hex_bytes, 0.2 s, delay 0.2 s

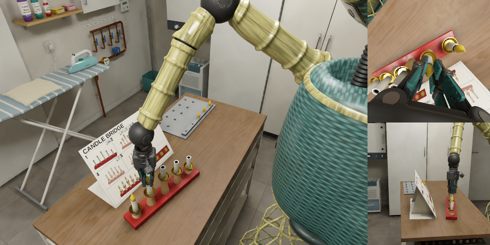R -150 766 655, 0 100 0, -100 0 -4, 15. Base. Camera 947, -1 60 80, 100 1 0

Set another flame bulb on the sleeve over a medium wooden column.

800800800801801865FFF800800800
